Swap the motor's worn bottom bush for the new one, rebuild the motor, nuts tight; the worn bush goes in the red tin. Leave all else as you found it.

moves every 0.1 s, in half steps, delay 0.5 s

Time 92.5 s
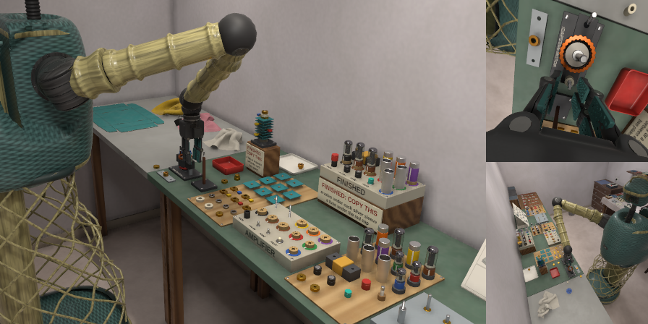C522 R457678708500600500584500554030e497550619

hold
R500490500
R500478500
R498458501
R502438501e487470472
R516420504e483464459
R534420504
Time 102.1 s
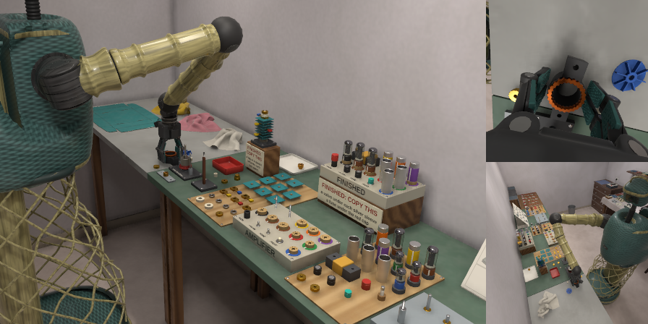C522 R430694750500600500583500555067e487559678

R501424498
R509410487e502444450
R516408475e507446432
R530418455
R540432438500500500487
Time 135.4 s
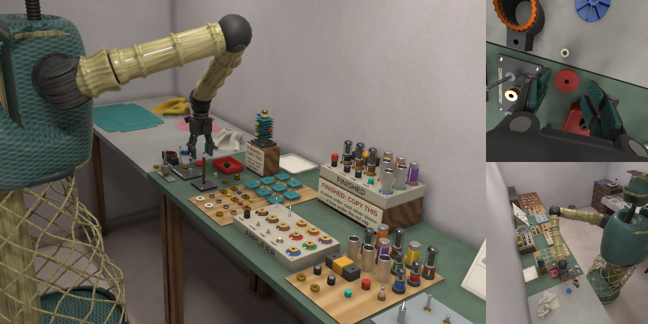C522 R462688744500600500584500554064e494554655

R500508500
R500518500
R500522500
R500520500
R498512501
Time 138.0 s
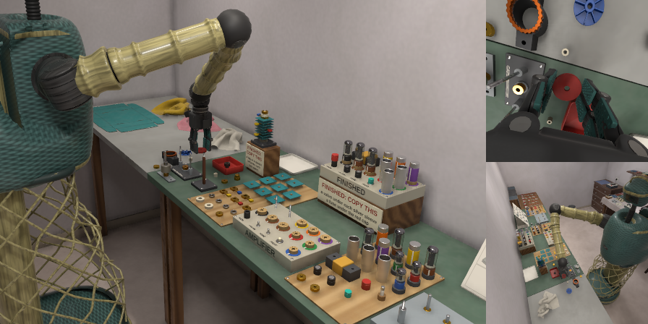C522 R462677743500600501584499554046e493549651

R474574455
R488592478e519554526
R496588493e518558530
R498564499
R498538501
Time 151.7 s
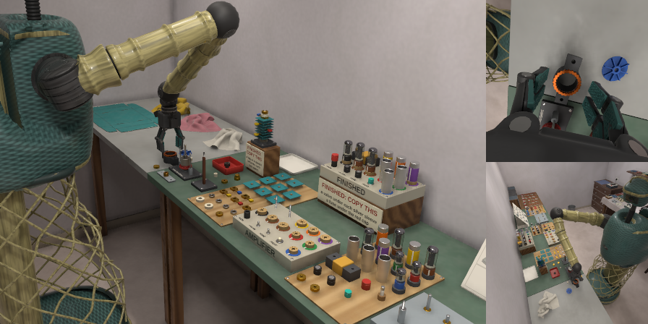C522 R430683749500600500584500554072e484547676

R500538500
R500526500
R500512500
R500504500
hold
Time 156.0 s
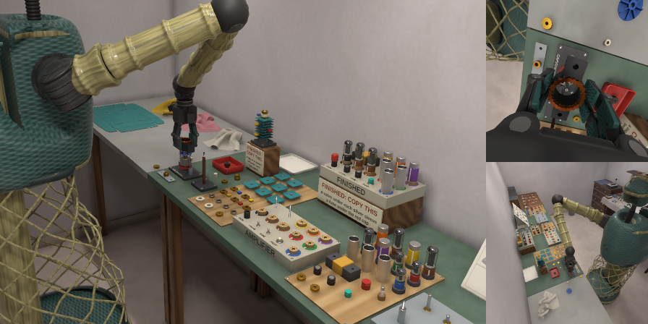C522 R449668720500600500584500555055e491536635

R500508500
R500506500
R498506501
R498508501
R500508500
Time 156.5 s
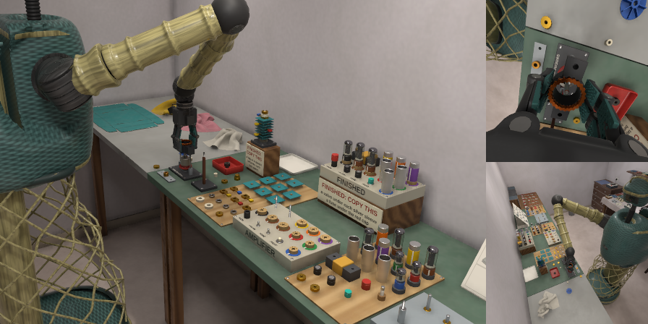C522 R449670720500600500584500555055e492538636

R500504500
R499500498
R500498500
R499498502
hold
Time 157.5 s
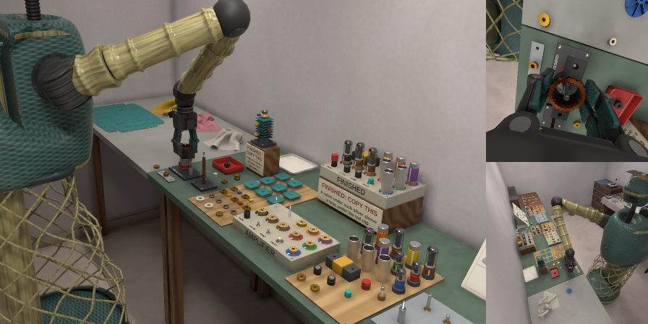C522 R449674720500600500584500555055e492540638

R498508501
R498508499
R500508500
R500508500
R498506501
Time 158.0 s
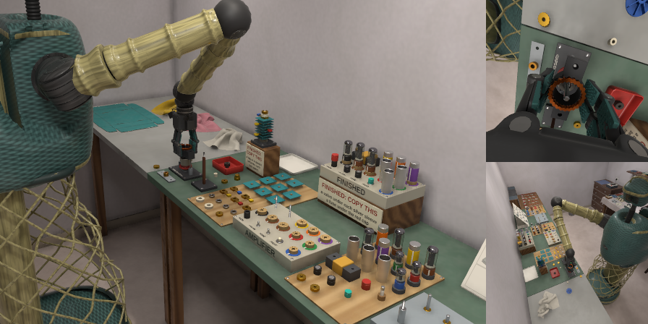C522 R449675720500600500584500555055e493541637

R498506501
R498508501
R500508500
R500508500
R498508499
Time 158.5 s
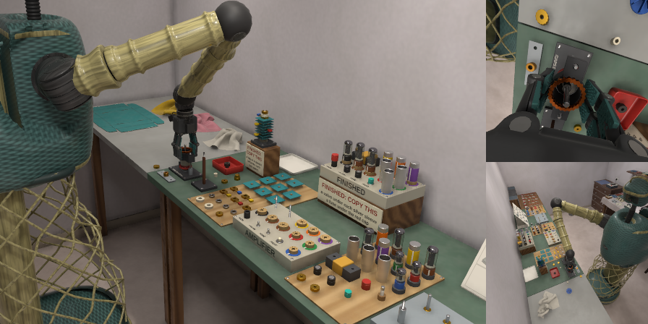C522 R449678720500600500584500555055e494543639

R498508499
R500508500
R500508500
R500506500
R500506500
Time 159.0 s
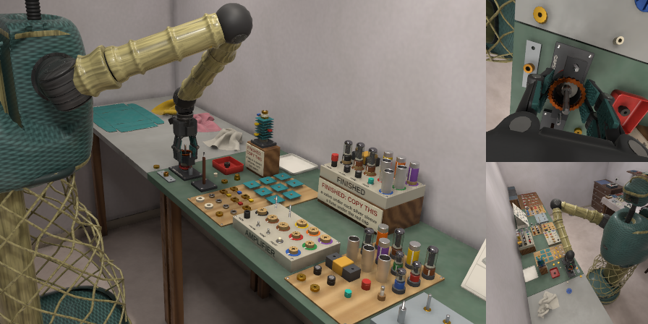C522 R449681720500600500584500555055e494545640

R498504501
R498502501
hold
hold
R500496500
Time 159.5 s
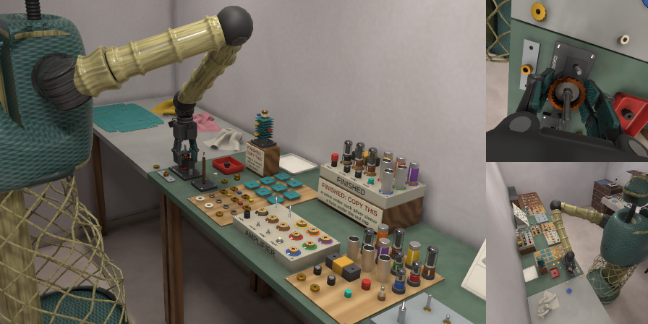C522 R449684720500600500584500555055e495547642

hold
hold
hold
R498500501500500500512
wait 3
R500496500
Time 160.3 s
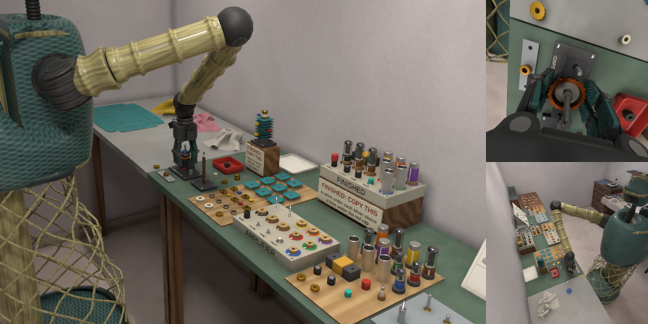C522 R449685720500600500584500555055e495548642

R500484500
R500466500
R501438502
R499414502
R498400501
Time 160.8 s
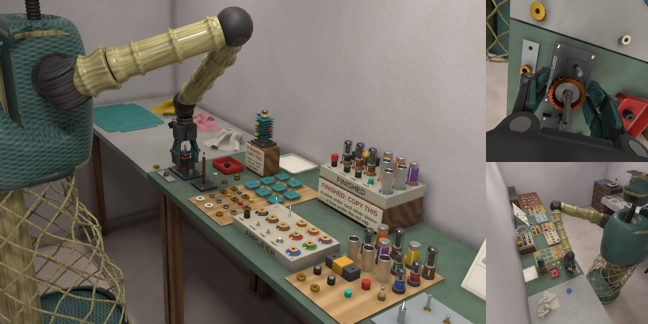C522 R449685720500600500584500555067e495548642

R500406515
R501430545
R501462576500500500464
R500502597
R499530601
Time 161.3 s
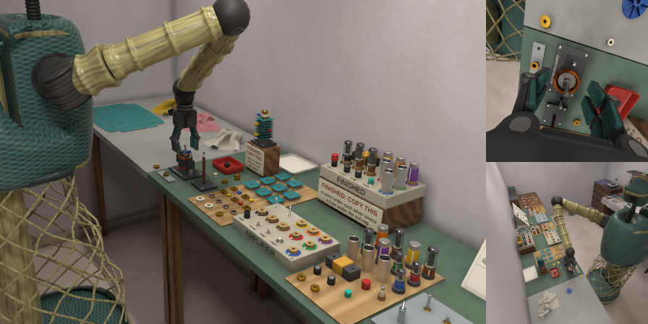C522 R449672720500600500584500554067e492539636

R499540599
R498552589
R498574565
R499592537
R502596514
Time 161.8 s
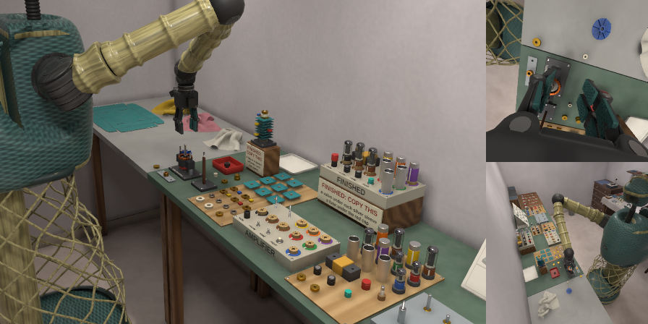C522 R449658737500600500584500555038e488532643

R500582500
R499556498
R498532499
R499514498
R500504500
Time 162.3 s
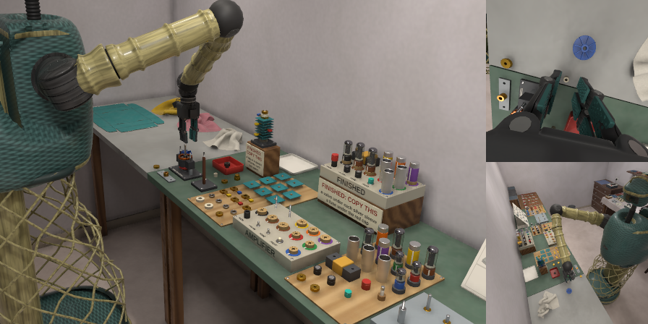C522 R449676755500600500584501555031e488545666

hold
hold
R500512500
R501524502
R501530502
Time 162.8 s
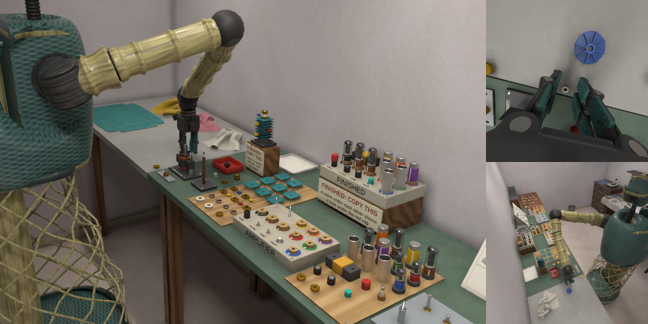C522 R449688755500600500584500555031e489553671

R501526502
R500518500
R499508498
hold
hold
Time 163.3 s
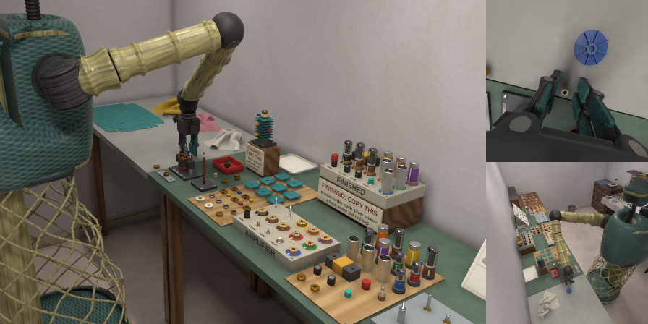C522 R449691755500600500584500554031e489555672

R498498501500498500477
hold
R500500500
hold
hold
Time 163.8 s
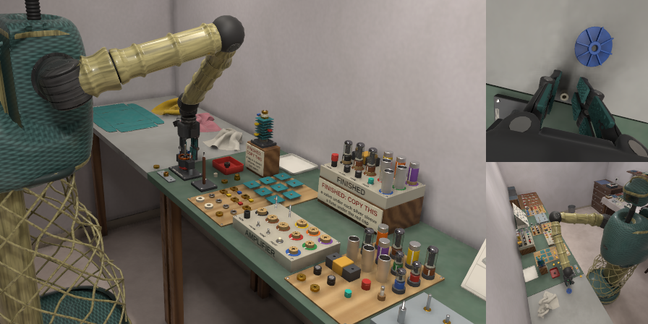C522 R449694755500600500584500554031e489558674

hold
R500486500
R500468500
R500438500
R500414500
R499396496
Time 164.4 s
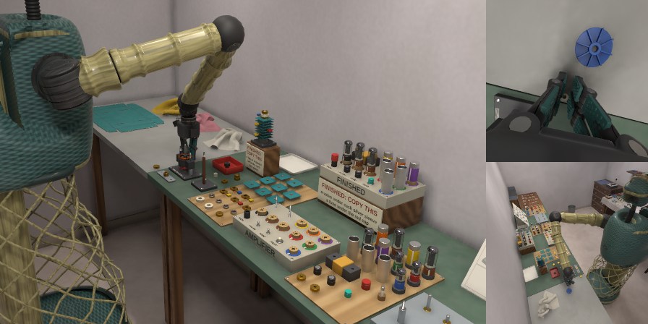C522 R449694755500600500583500555013e489557674

R494398483
R484422453
R473456418
R467482405498502501500
R471500412
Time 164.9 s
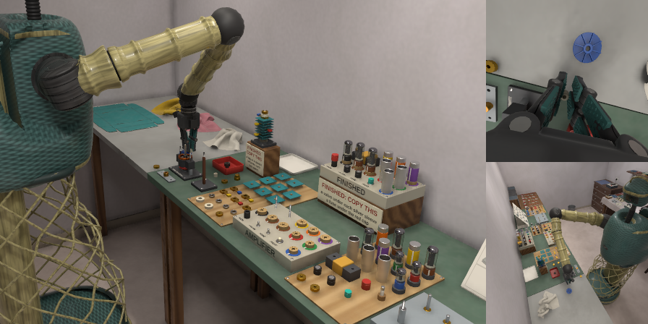C522 R449682755500600501583499555013e488549669

R482518445
R490526476
R496520493
hold
hold
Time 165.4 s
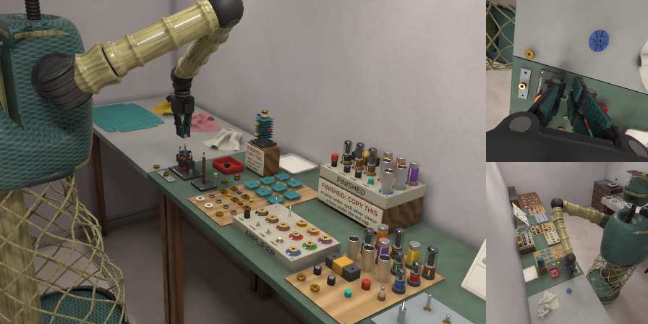C522 R445664742500600501583499555013e488535653

hold
hold
R501504502
R499506502
R498506501
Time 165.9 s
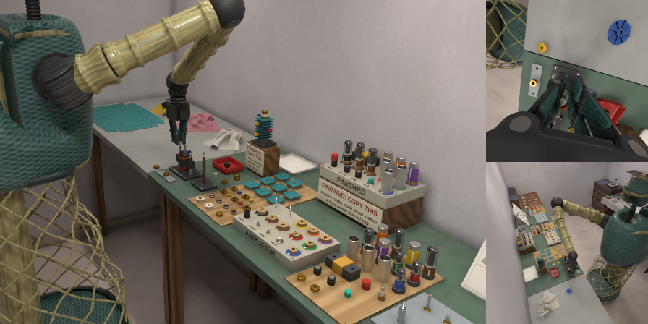C522 R441668732500600500584500555013e488536650

R500506500
R500506500
R500508500
R500510500
R500512500
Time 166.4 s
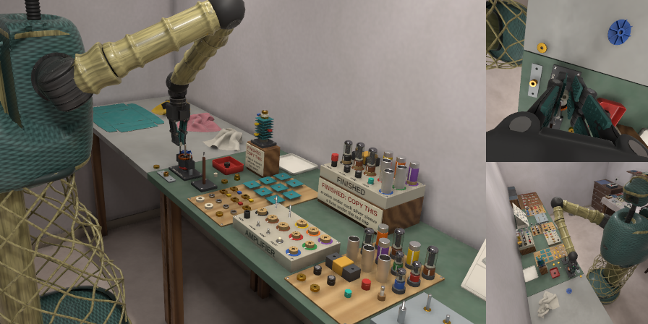C522 R441669732500600500584500555013e489536651

R500512500
R500510500
R498510501
R498510501
R500506500
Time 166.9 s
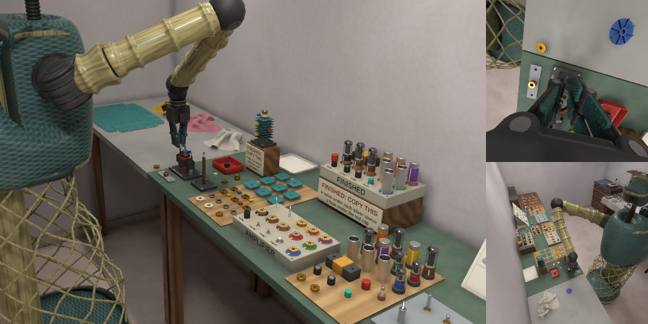C522 R441671732500600500584500555013e489537652

R502502499
hold
R499502502
R498502501
hold
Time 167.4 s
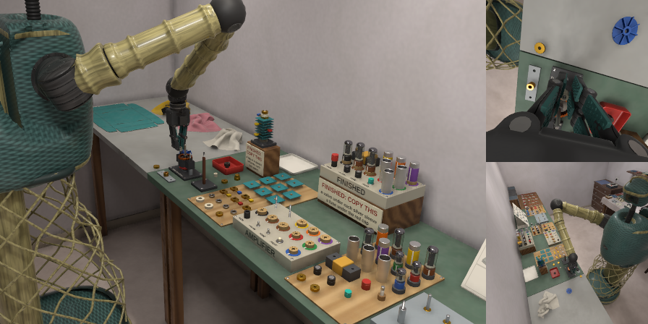C522 R441674732500600500584500555013e489539653

R500502500
R500502500
R500506500
R500510500
R498510501
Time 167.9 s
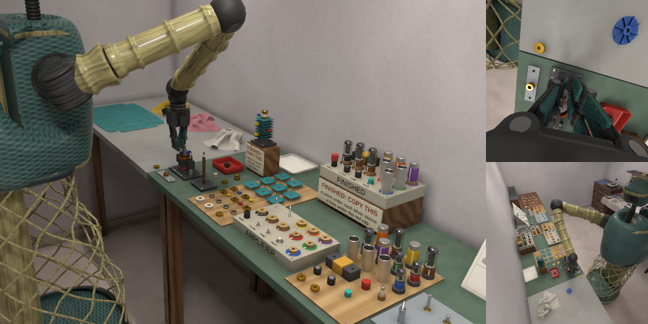C522 R441675732500600500584500555013e489539654

R498510501
R500508500
R500506500
hold
hold
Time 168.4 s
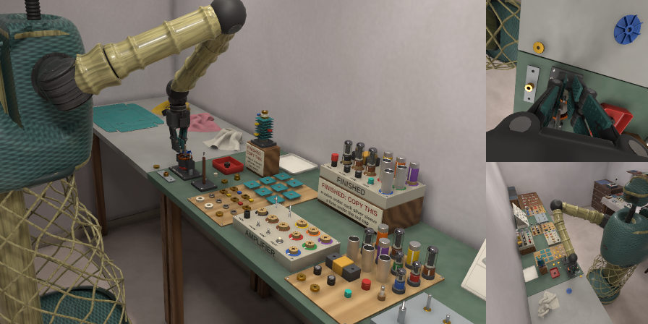C522 R441676732500600500584500555013e490540654

R500502500500500500513
hold
hold
hold
R498492501
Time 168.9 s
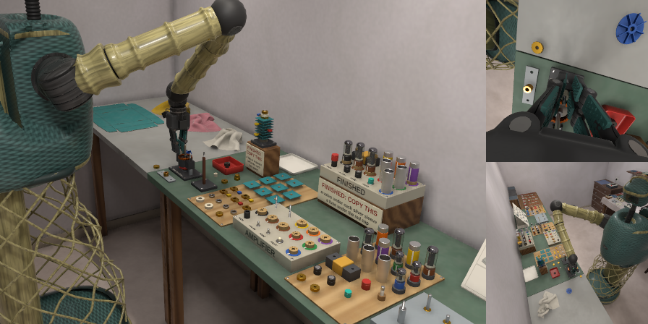C522 R441678732500600500584500555013e490541655

R498480501
R500460500
R502434499
R520424491
R547434473e503476417
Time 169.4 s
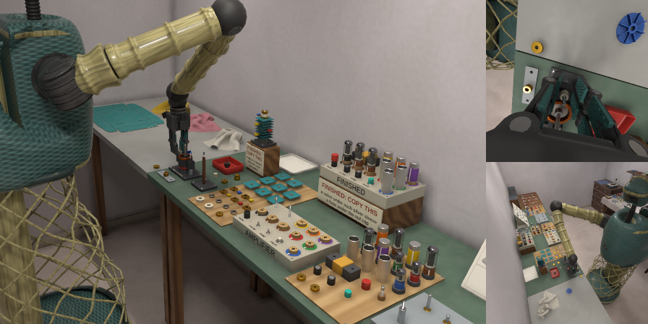C522 R441678732500600500584500555026e490542655

R572458461500500500504
R587484453
R592498449
R592502449
R590508450
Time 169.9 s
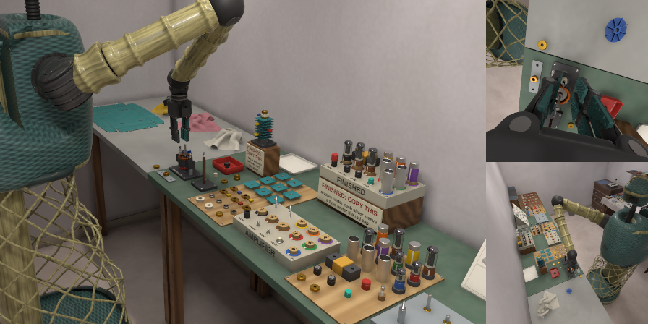C522 R444663730501600500584499555026e488534647

R586522451
R567548464
R538580480
R515594494
R502592499
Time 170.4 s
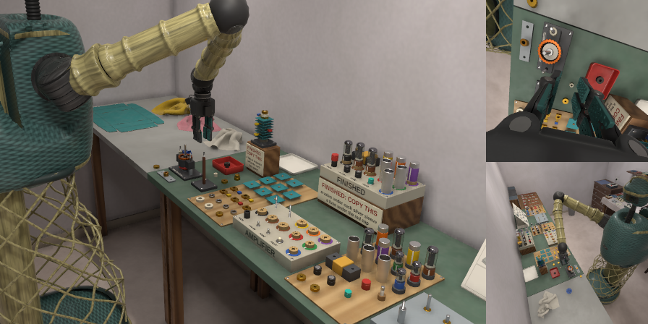C522 R469660717500600500584500555030e491535621

R498574501
R496550499
R496526499
hold
hold
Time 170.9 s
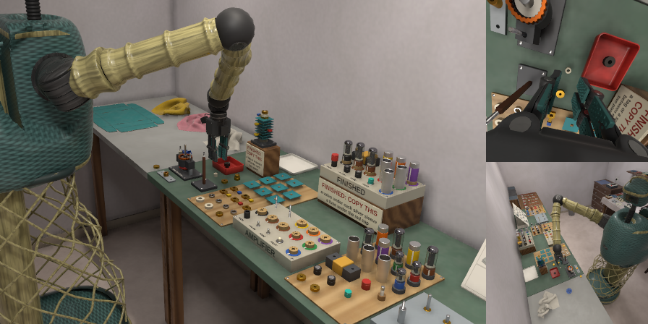C522 R481676710500600500584500555030e495546615

hold
hold
R500512500
R500524500
R500530500
R500528500
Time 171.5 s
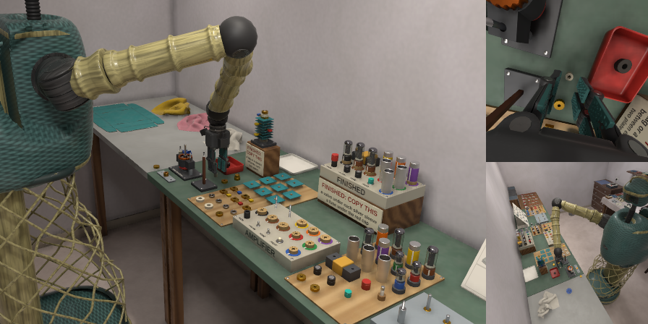C522 R481688710500600500584500555030e497552620

R500518500
hold
hold
R498500501500500500477
hold
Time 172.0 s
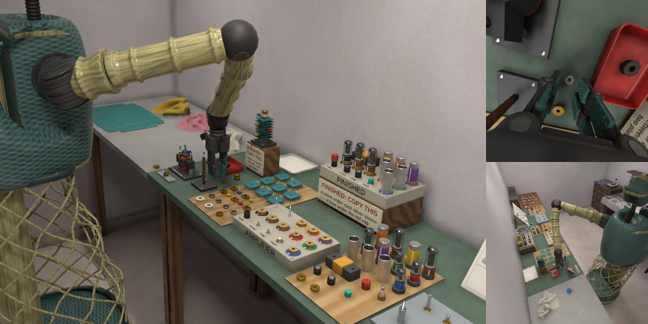C522 R481693710500600500584500555030e498554622

hold
hold
hold
hold
hold
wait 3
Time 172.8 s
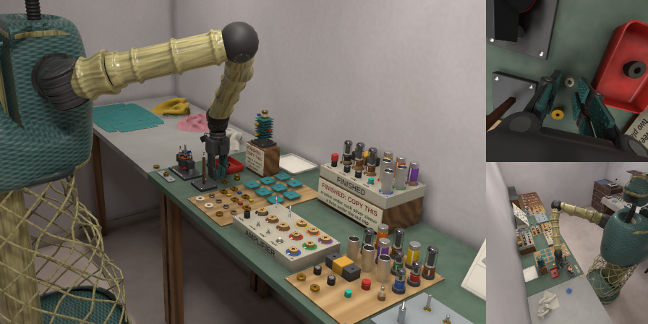C522 R481694710500600500584500555030e499556623

R500486500
R500468500
R500438500
R499414502e486458462
R492398502e481450457
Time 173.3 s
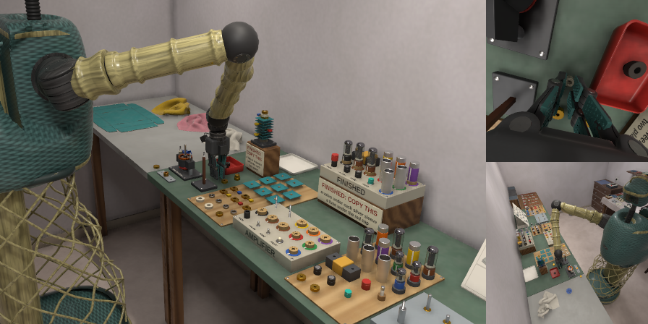C522 R481694710500600500584500555014e499556623

R482398501
R450422498
R417452497
R401482495
R408502495499500502500
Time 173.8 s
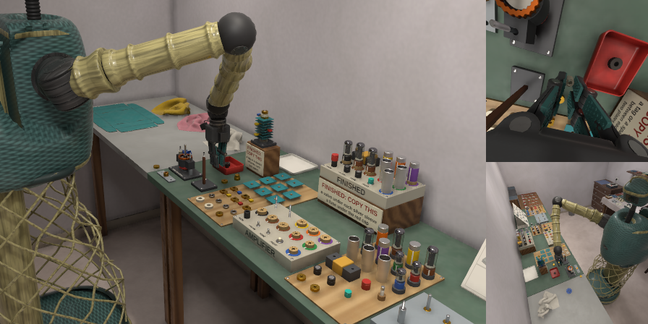C522 R481679710501600500584499555014e496549617

R441518497
R475524498
R494518500
R498506501
hold
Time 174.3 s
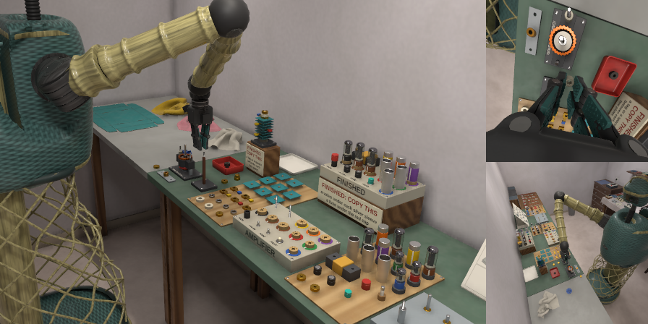C522 R463665709501600500584499555014e491537615

hold
hold
R500502500
R498506501
R498506501
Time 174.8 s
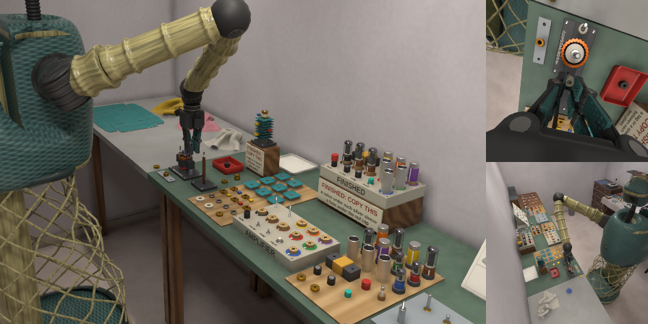C522 R457668708500600500584500555014e492538620

R500506500
R500508500
R500510500
R498510501
R498510501
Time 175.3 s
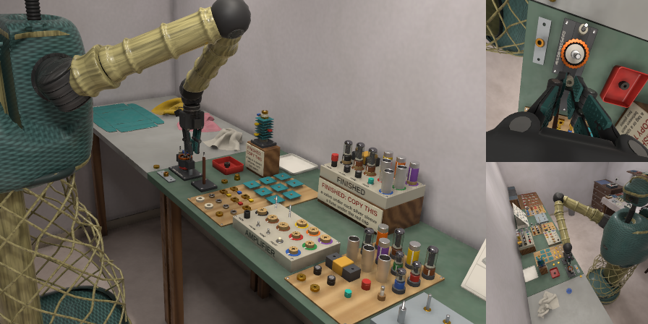C522 R457669708500600500584500555014e492538620

R500512500
R501512502
R499510502
R498508501
R500504500
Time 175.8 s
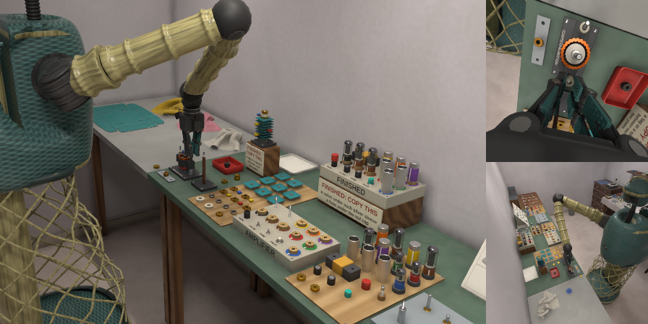C522 R457672708500600500584500555014e493539621

R502502499
R500500500
R499500502
R498502501
hold
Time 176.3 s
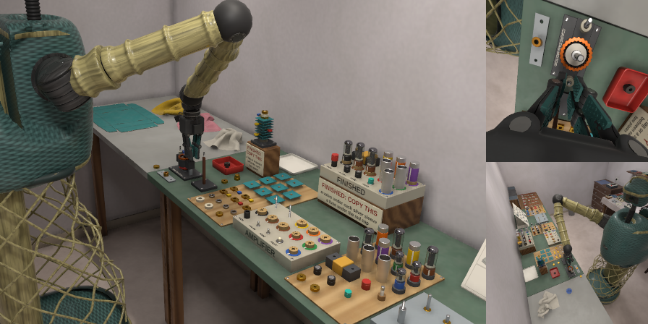C522 R457675708500600500584500555014e494541623

hold
R500502500
R500506500
R498510501
R498510501
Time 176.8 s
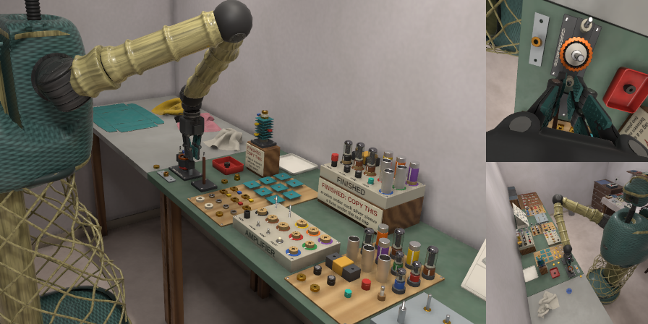C522 R457675708500600500584500555014e494541623

R500510500
R500508500
R500506500
R500504500
hold
hold
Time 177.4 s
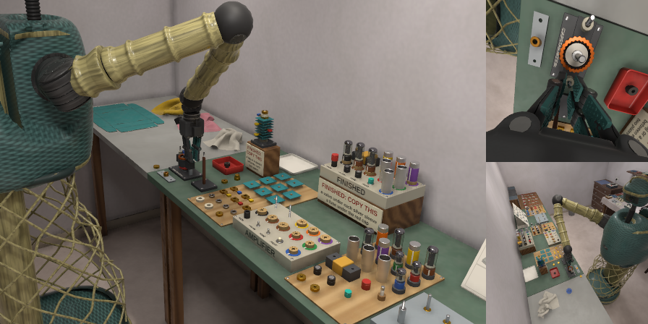C522 R457677708500600500584500555014e494542624

R498502501500500500512
hold
hold
hold
R500492500
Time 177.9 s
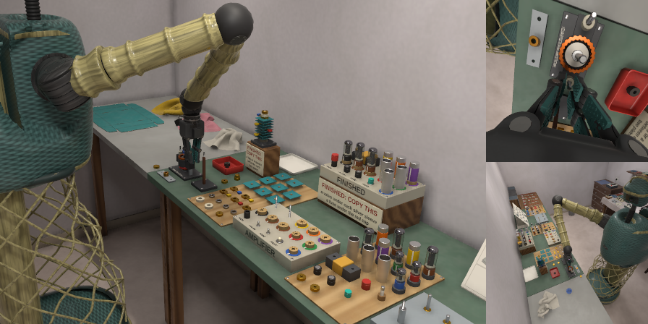C522 R457678708500600500584500555014e495543624

R500480500
R498458501
R496434501
R476428502
R440442501e486466502
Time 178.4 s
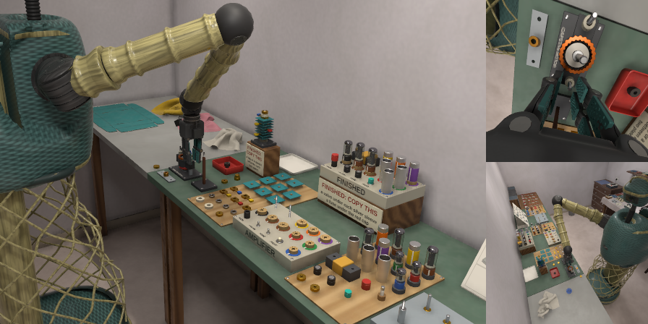C522 R457678708500600500584500555026e495543624

R414470502498498501518
R402496503
R414530502
R442566499
R470588497
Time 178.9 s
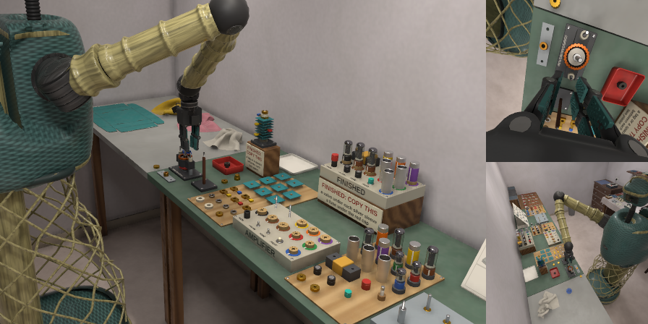C522 R453664708500600500584500555026e491535620

R487590499
R496574501
R498548501e514546515
R499524498e509526502
hold
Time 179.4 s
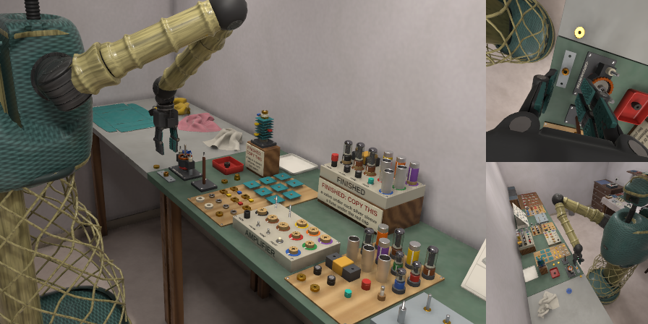C522 R432671708500600500583500555044e491535636

R500502500
hold
hold
R500506500
R500514500
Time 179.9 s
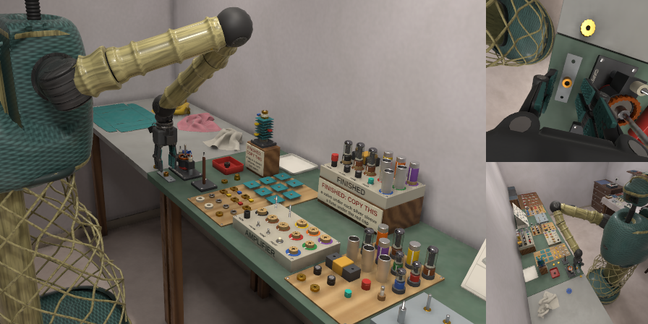C522 R432686708500600500583500555044e495548645

R498528501
R499536502
R500530500
R500518500
R498510501
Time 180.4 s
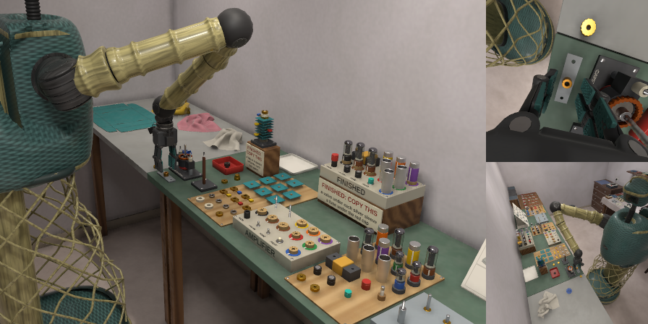C522 R432687708500600500583500555044e495549645

hold
R500502500
R500500500500500500475
hold
hold
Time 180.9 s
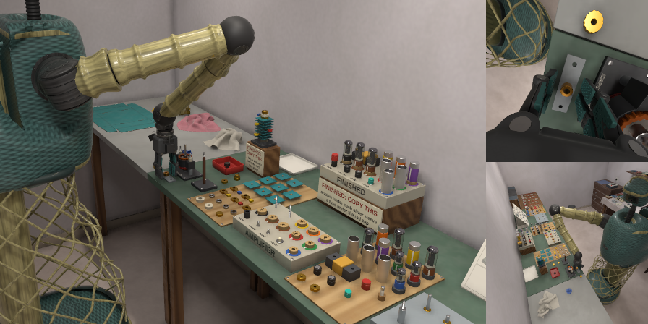C522 R431694708500600500583500555044e496555648

R500500500
hold
hold
R500488500
R500474500
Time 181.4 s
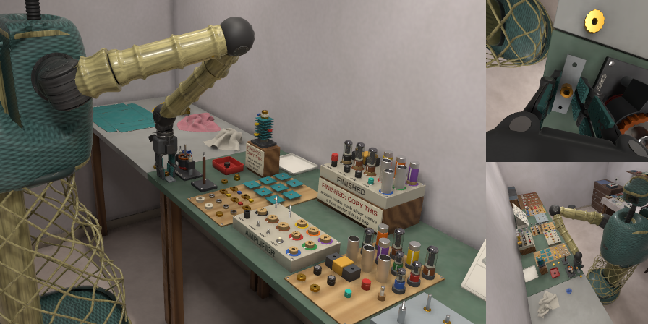C522 R431695709500600500583500555030e496556649

R498452501
R498430501
R501412502e483434459
R501404502
R507404504
R518410512
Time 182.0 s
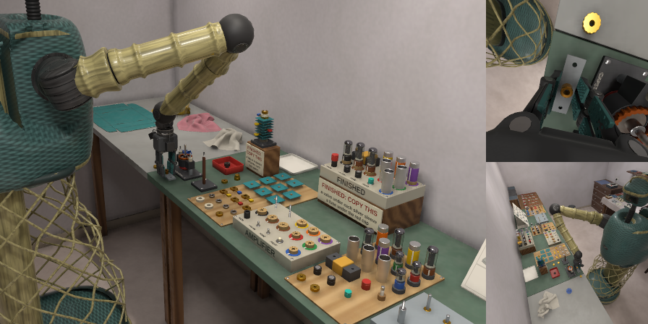C522 R432691708500600500583500555030e496553647

R543436530500500500500
R565466545
R572492547
R562508540
R537516523
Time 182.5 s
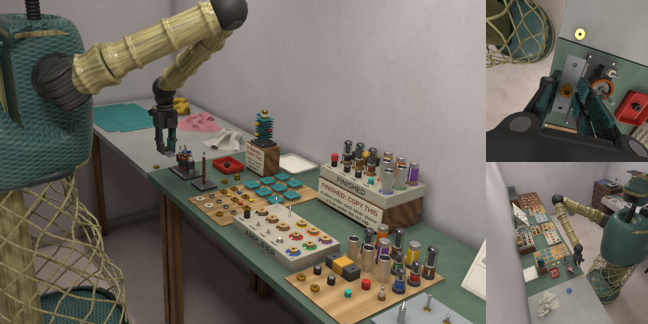C522 R433666709500600500583500555030e490535636

R513520509
R501514502
hold
hold
hold
